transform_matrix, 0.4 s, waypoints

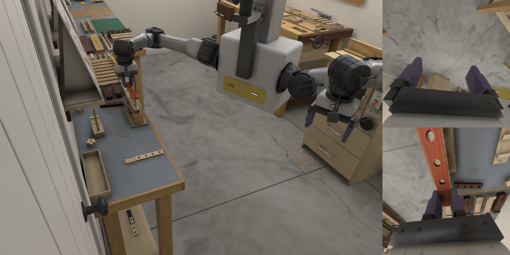R 338 -489 151, 0 0 -100, 91 -41 0, 23. L 322 410 316, 0 0 -100, 0 -100 0, 94. Base. Camera 1080 531 784, -62 -52 -59, -65 76 2
right matrix: 0.414 0.910 0.002 0.338 0.910 -0.414 0.003 -0.489 0.004 0.001 -1.000 0.151; gripper: 0.023
left matrix: 1.000 0.001 0.000 0.322 0.001 -1.000 -0.001 0.410 0.000 0.001 -1.000 0.316; gripper: 0.094
base: 0.000 0.000 0.000

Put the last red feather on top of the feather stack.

right matrix: 0.418 0.909 0.002 0.337 0.909 -0.418 0.002 -0.491 0.002 0.001 -1.000 0.144; gripper: 0.000
left matrix: 1.000 0.001 0.000 0.322 0.001 -1.000 0.000 0.410 0.000 0.000 -1.000 0.316
base: 0.001 -0.001 -0.001
